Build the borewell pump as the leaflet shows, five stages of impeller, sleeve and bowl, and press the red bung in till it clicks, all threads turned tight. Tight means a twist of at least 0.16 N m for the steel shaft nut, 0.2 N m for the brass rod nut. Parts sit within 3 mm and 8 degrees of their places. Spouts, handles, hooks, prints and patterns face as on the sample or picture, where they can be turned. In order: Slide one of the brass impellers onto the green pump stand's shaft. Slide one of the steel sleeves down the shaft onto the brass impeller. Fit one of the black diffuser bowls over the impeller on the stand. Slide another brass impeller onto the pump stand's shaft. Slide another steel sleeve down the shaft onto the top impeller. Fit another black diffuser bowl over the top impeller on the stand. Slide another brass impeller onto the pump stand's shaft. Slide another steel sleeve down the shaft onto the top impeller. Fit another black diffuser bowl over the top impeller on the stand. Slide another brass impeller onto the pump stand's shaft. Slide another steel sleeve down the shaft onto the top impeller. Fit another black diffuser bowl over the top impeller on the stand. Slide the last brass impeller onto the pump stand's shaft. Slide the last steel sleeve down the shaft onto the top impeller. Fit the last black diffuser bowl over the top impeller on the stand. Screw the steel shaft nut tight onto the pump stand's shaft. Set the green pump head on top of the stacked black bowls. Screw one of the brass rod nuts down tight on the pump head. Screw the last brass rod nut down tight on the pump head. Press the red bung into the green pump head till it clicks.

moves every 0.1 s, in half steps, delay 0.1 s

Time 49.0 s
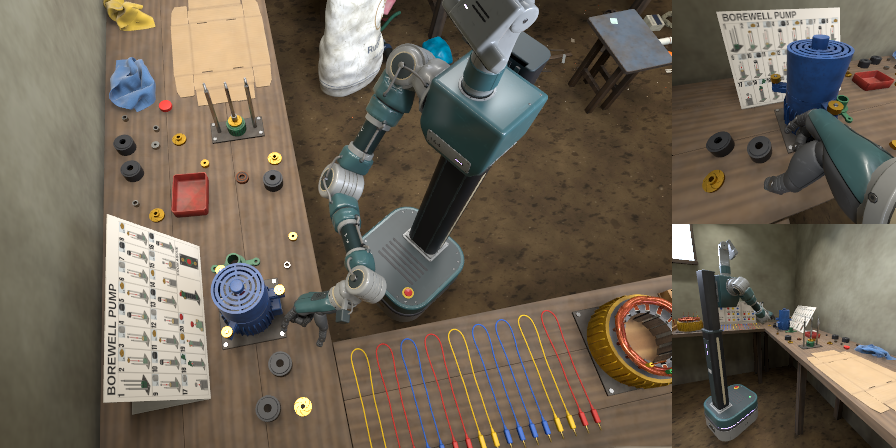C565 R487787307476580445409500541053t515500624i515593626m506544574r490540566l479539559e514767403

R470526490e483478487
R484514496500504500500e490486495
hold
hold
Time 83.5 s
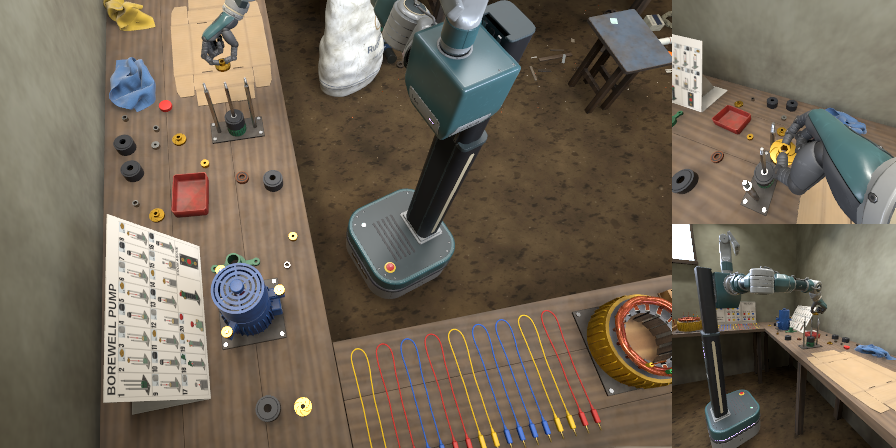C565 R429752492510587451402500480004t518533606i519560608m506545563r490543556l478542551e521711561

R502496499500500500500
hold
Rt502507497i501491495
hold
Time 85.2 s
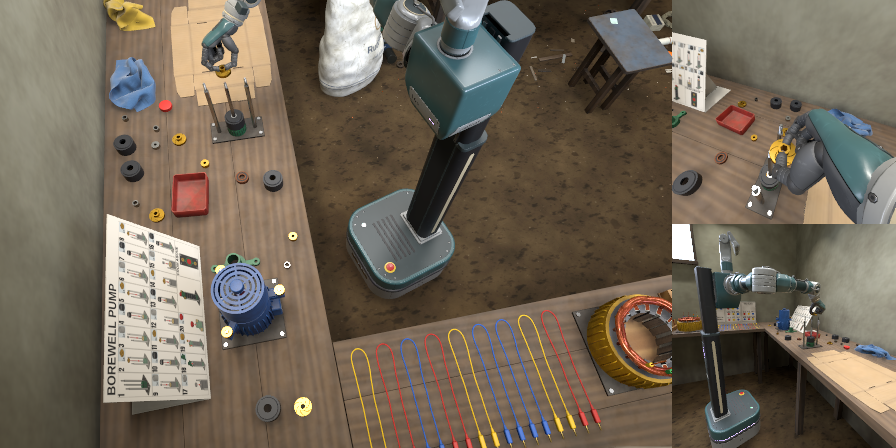C565 R430753485510587451402500479004t519533606i519559608m506545563r490543556l478542551e518710560

R505516481
R505518492
R505520497
R504520500
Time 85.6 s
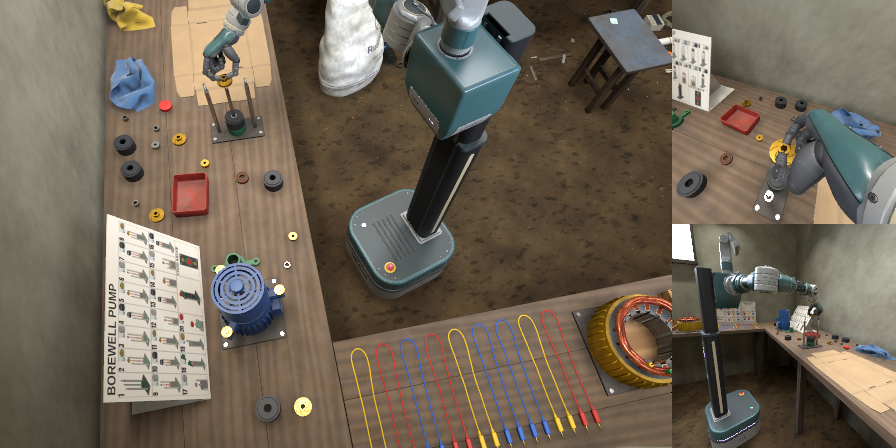C565 R431756482511586451402500478004t519533606i519560608m506545563r490543556l478542551e517710559

R503522498
R504526500
R504536500
R504546500
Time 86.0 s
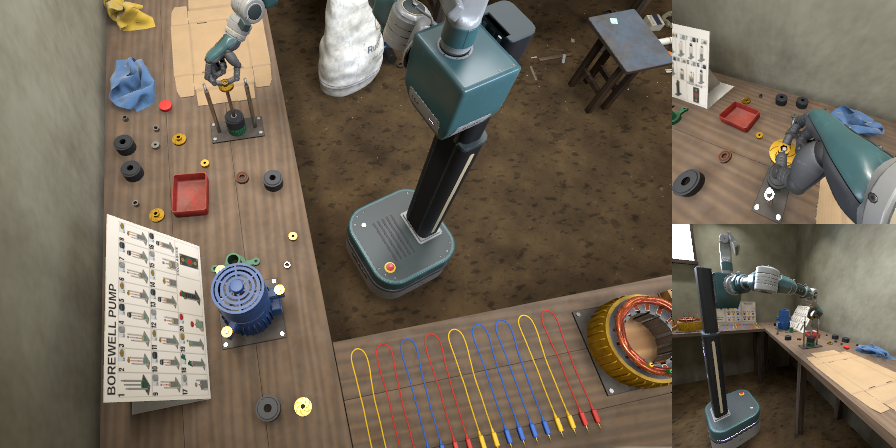C565 R431762482511586451402500478004t519533606i519560608m506545563r490543556l478542551e516709559

R506560499
R506566499
R506570499
R506572499
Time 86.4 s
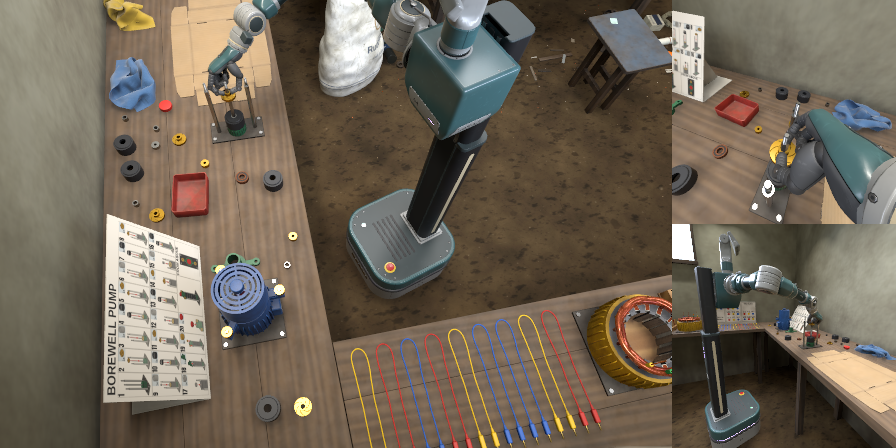C565 R430774481511586451402500478004t519533606i519560608m506545563r490543556l478542551e513709557

R506566499
R505560501
R505546501
R506536499
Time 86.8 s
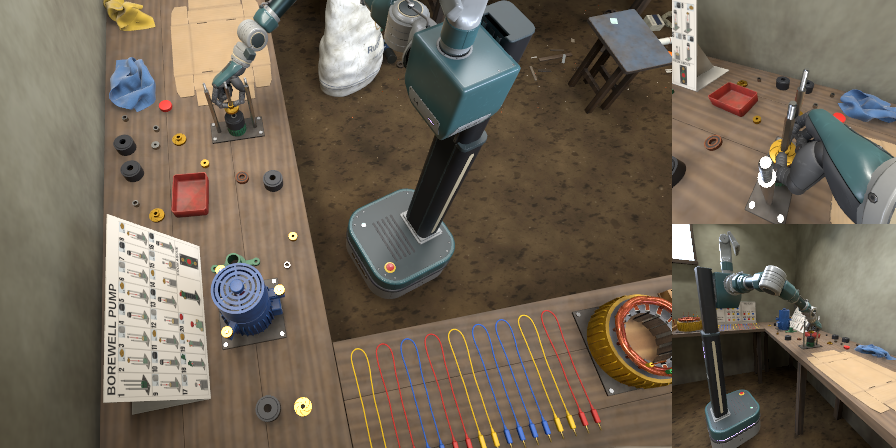C565 R430787482511586451402500478004t519533606i519560608m506545563r490543556l478542551e508710554

R506524499
R506518499
R506512499
R506508499
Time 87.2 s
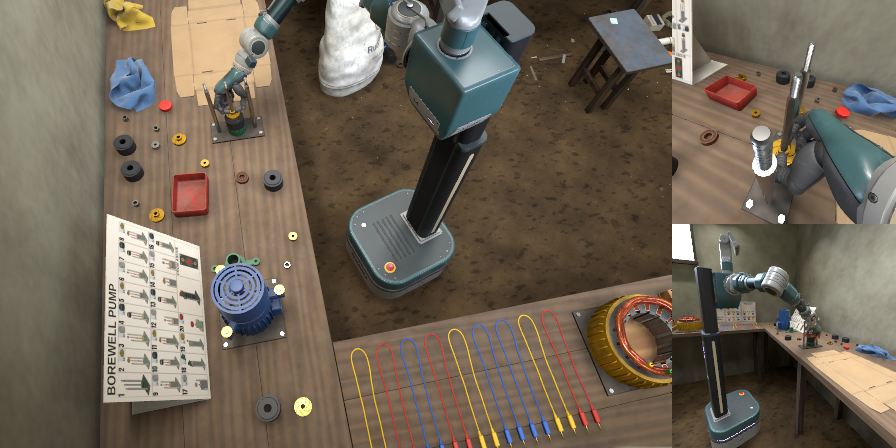C565 R430792482511586451402499478004t519533606i519560608m506545563r490543556l478542551e506710553

hold
hold
Rt500505498i501493497
Rt500502499i500498499
Rt500499500i500501500
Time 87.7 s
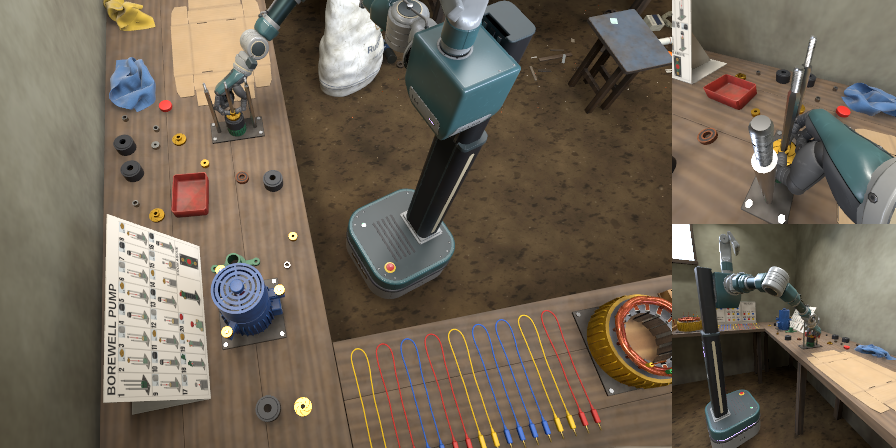C565 R430793482511586451402499478004t519533606i519560608m506545563r490543556l478542551e506710553

Rt500498500
Rt500498500i500502500
Rt500497500i500503500
Rt500496500i500504500
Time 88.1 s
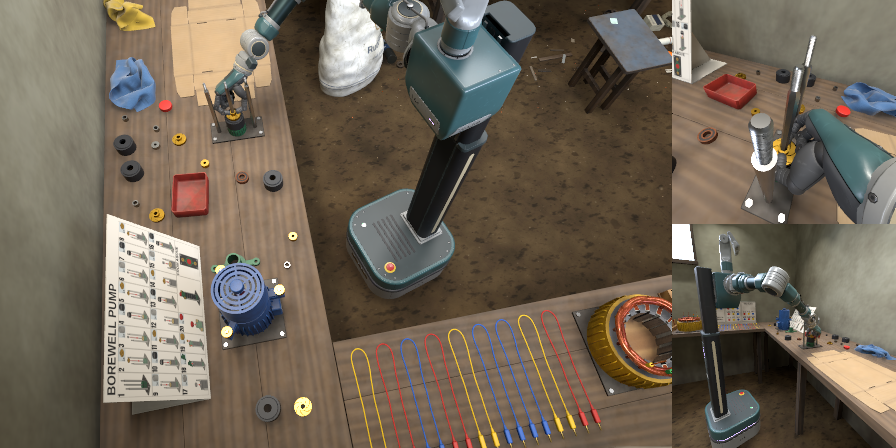C565 R430793482511586451402500478007t519531606i519561607m506545563r490543556l478542551e506710553

Ri499504501
hold
Rt499498501
Ri499502501
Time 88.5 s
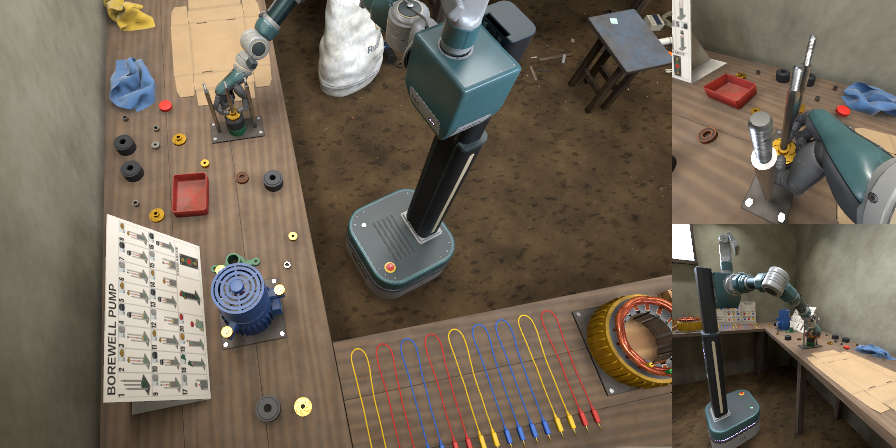C565 R430793482511586451402500478012t519528606i518564607m506545563r490543556l478542551e506710553

R505498497
Ri500502501
R503496501
R503492505i500502501
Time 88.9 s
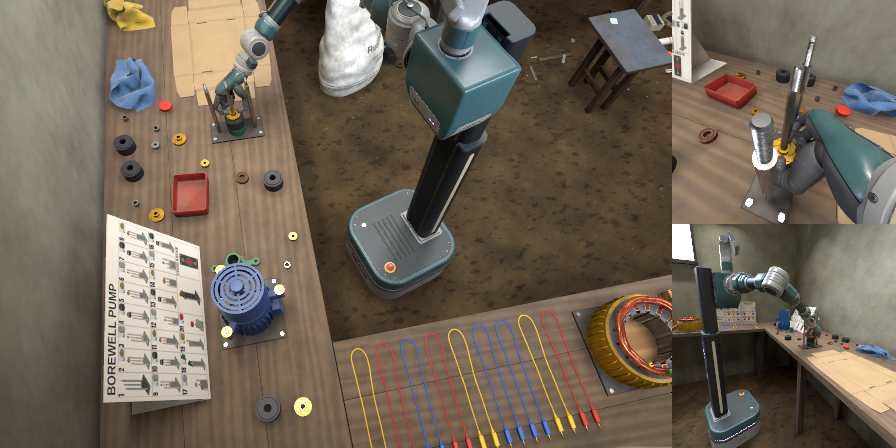C565 R430793482511586451402500478013t519527607i518565608m506545563r490543556l478542551e506710553

R501490513t500501500i500501501
R499488522t500502500m500499503r500499502l500499501
R496486533i500499500m500499507r500498506l501497503
R494486536t499501500m500499509r500499505l500499504
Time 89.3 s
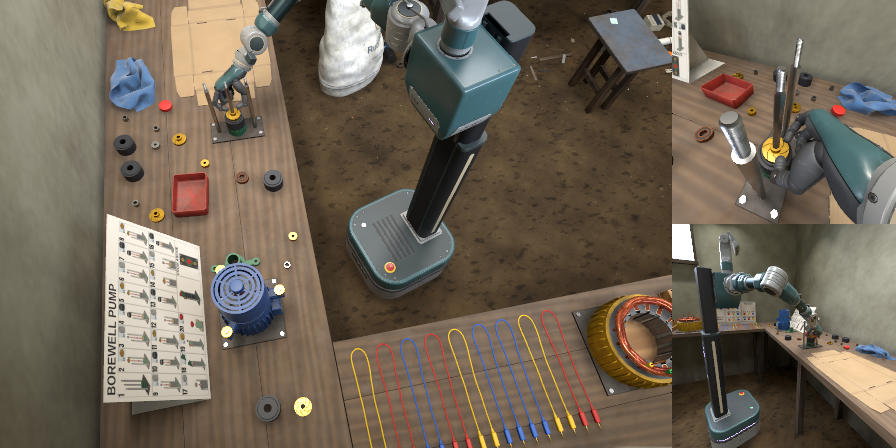C565 R429791487511587451402500478012t519528607i518566608m506544566r490541558l478541552e509710555

R496488535r500499503l500499503
R497490530m500500505r500500502l501499505
R498492520r500500502
R500494512r500500502l501500504
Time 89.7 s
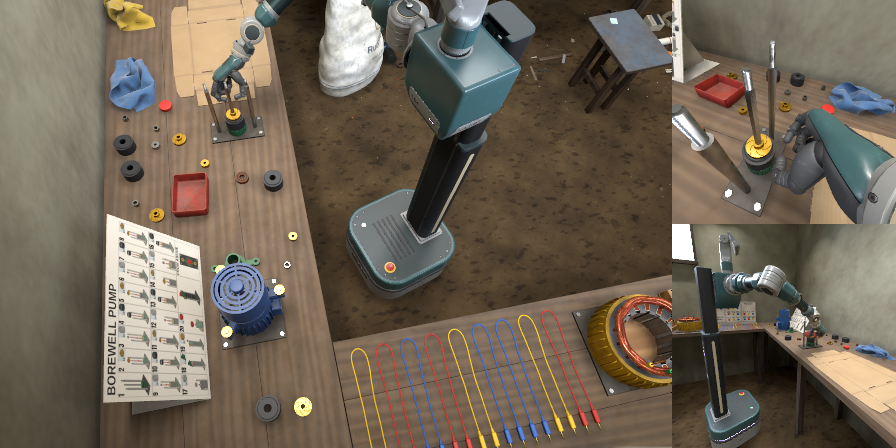C565 R428789493511586451402500478011t518529607i518565608m506543573r490541562l479539557e511710556

Rm500500501r500500502l500500502
R504496500r500500502
Rr500500502
R503496498r500500502
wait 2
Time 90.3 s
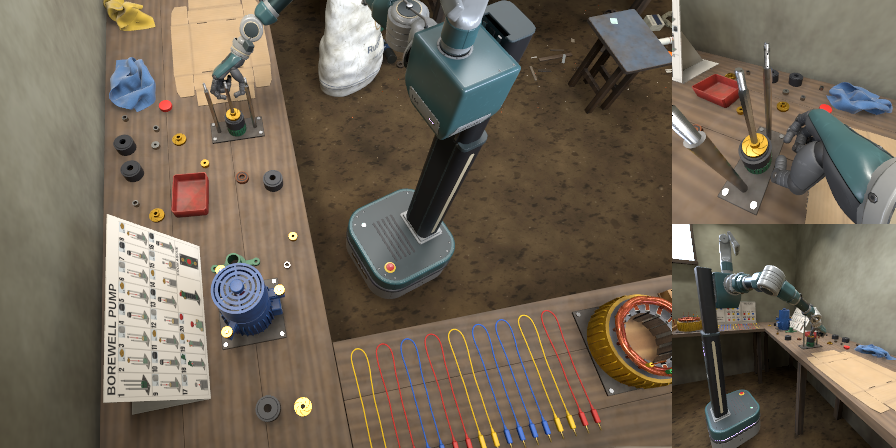C565 R428789494511586451402500478011t518529607i518565608m506543574r490541566l479539559e511710556

Rt500500501i499501502
Rt500494508i497509510
Rt501479517i497524517
Rt500468516i498533513
Rt498467508i500527505
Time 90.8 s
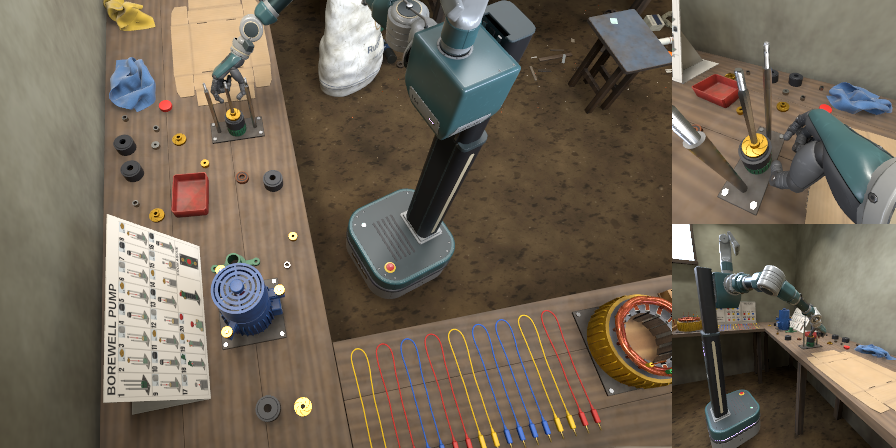C565 R428789494511586451402500478041t519510623i514589625m506543574r490541566l479539559e511710556

Rt497479500i501517498
Rt497490498
Ri500503499
hold
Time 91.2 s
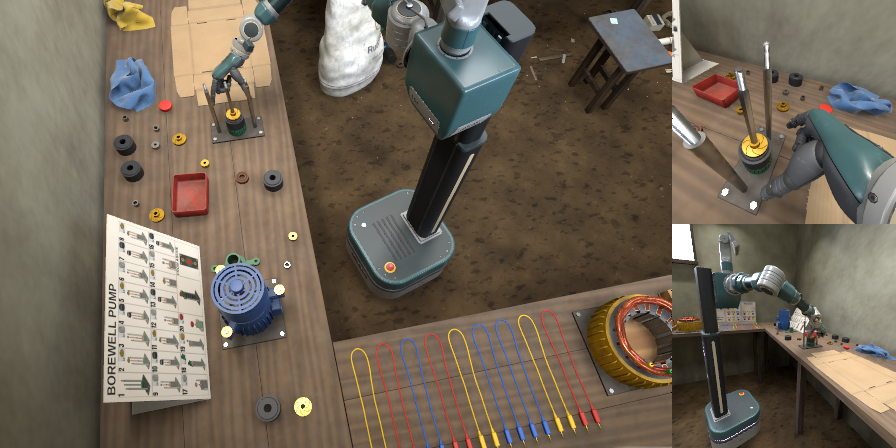C565 R428789494511586451402500478072t515488623i515606623m506543574r490541566l479539559e511710556

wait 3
R505488501t500507501i500491502
R507476503t500512501i500486502
R510456505t500515501i500483501
R514438508t500513500i500488500
